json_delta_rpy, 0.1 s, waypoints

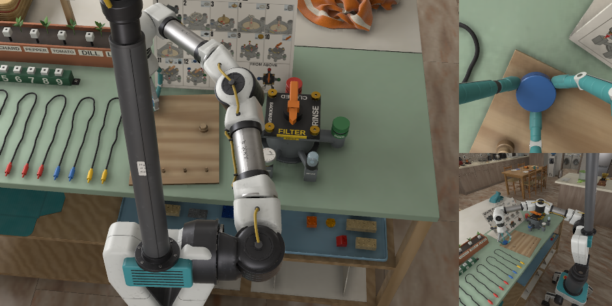R 699 123 22, 0 0 -100, -2 -100 0, 41, tips 0 -27 198, 24 14 199, -23 13 199. Base. Camera -455 -190 1411, 57 4 -82, 4 -100 -2

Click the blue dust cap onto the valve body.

{"arm": {"position": {"x": -0.1, "y": -0.2, "z": 10.9}, "rotation": {"roll": 0.0, "pitch": 0.1, "yaw": -0.4}, "grip": 0.15, "thumb": {"thumb_x": 0.0, "thumb_y": 18.9, "thumb_z": -4.9}, "index": {"index_x": -26.0, "index_y": -14.9, "index_z": -9.5}, "middle": {"middle_x": 26.1, "middle_y": -14.7, "middle_z": -9.4}}, "base": {"forward": 0.0, "left": 0.1, "turn_left": 0.0}}
